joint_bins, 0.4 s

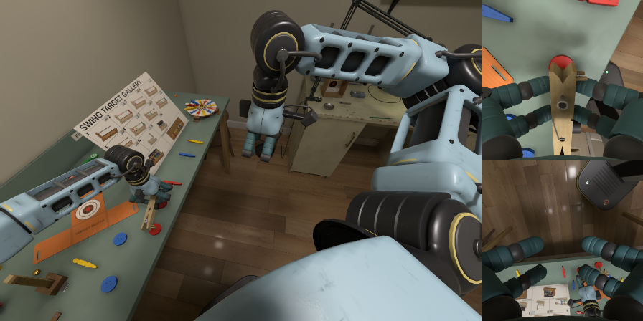R joints 126 70 -101 132 -65 99 113, 334 -233 317, 0 0 -100, -64 77 0, 35, tips 19 -26 110, 19 26 110, -19 26 110, -19 -26 110. L joints 79 17 -99 71 -96 75 -62, 526 62 53, 0 0 -100, -47 -88 0, 16, tips 19 16 109, 19 -16 109, -19 -16 108, -19 16 109. Torso joints 744. Base. Head -32 50. Camera 120 -42 620, 54 -34 -77, -53 -85 0

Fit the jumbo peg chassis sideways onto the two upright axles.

128 128 128 128 128 128 128 81 128 128 128 128 128 128 128 128 128 128 128 128 127 128 128 128 127 126 128 4 128 128 128 128 128 128 128 128 128 128 128 128 128 128 128 128 128 128
